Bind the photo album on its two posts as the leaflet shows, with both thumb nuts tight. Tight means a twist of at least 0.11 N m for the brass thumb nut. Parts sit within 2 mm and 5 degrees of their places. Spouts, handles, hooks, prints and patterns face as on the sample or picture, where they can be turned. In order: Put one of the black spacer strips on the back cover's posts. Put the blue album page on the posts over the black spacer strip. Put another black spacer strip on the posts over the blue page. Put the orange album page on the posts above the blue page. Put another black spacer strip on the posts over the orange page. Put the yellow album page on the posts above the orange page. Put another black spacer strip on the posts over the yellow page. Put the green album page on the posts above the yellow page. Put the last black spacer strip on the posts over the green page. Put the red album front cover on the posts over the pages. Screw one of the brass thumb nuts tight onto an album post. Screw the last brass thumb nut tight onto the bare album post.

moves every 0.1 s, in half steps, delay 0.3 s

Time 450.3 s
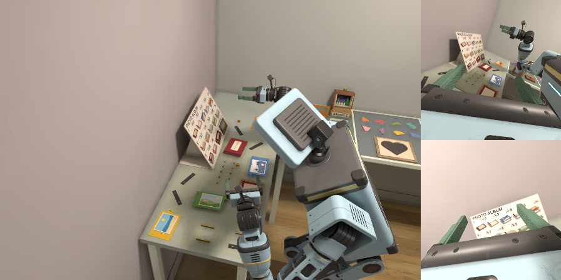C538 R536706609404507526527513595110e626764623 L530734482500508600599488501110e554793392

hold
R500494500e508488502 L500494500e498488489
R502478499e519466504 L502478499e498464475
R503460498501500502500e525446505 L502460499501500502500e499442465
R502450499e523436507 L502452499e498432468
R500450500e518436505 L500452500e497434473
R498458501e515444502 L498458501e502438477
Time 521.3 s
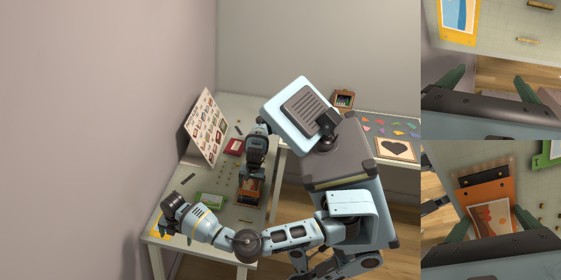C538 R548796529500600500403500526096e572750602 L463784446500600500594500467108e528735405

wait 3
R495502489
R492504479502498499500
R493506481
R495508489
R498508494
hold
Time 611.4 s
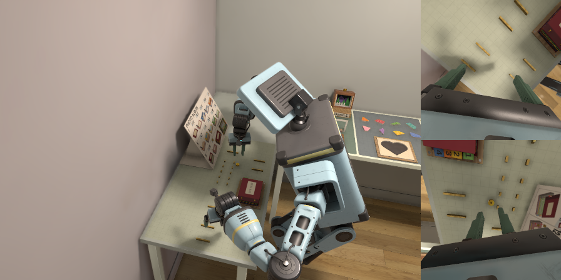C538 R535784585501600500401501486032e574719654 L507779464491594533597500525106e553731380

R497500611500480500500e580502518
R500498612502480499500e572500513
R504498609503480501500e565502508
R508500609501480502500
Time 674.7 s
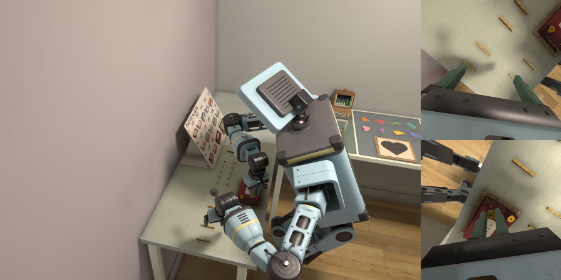C538 R551790511501600500413501451018e527738585 L507779464491594533597500525106e553731380

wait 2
R502510496501498502500
R505520492
R503522493
R501516497
hold
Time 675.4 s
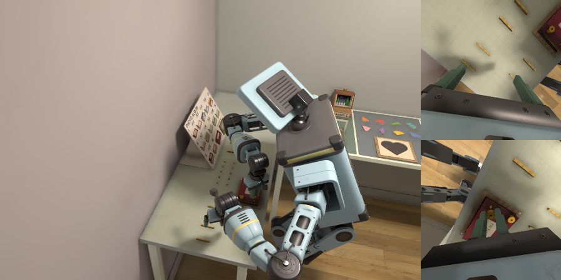C538 R551792510500600501413500450018e527739584 L507779464491594533597500525106e553731380

hold
hold
R499502498
R499504498498500501500
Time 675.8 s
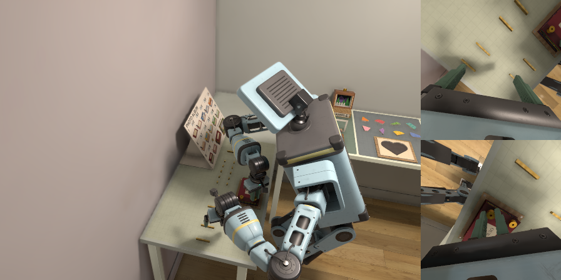C538 R551794510500600501413500450018e528740583 L507779464491594533597500525106e553731380

R500506500
hold
R500504500
R500506500
R500506500
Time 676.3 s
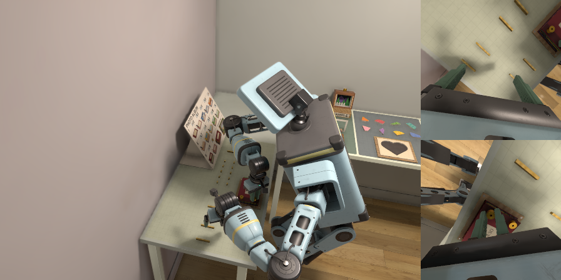C538 R551795510499600500413499450018e528741584 L507779464491594533597500525106e553731380

R500506500
R500506500
R500508500
R500500500
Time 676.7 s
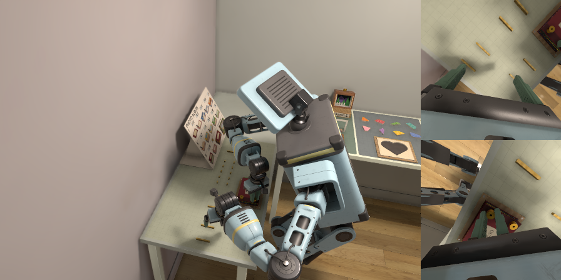C538 R551795510499600500413499450018e528741584 L507779464491594533597500525106e553731380

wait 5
R500502500499516498504
R500502500499536498500
R498502501500566500500
R498504501500594500500
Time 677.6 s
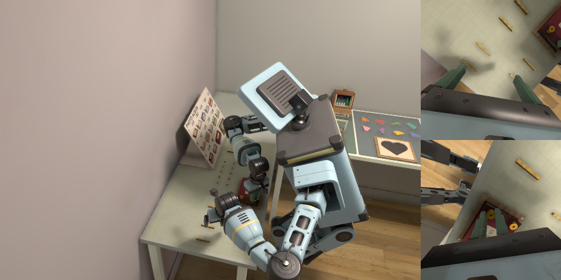C538 R551795510500600500411500454018e528742584 L507779464491594533597500525106e553731380

R500504500500606500500
R500504500500610500500
R500504500500610500500
R498504501500608500500
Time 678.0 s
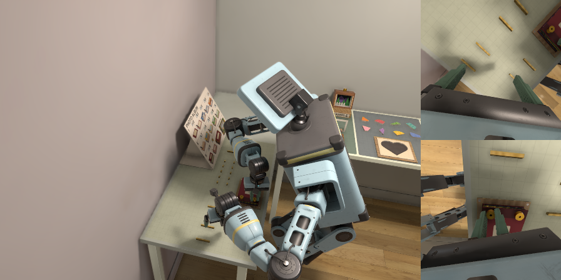C538 R551795510500600499401500515018e529747584 L507779464491594533597500525106e553731380

R498504501500610500500
R500504500500610500500
R500504500500608500500
R500504500500606500500e506512501
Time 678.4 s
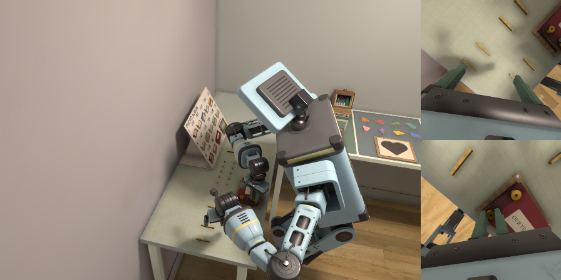C538 R551795509499600500443500582018e532754584 L507779464491594533597500525106e553731380

R500504500500606500500e504506502
R499504503500608500500
R501504502500610500500
R500504500500604500500
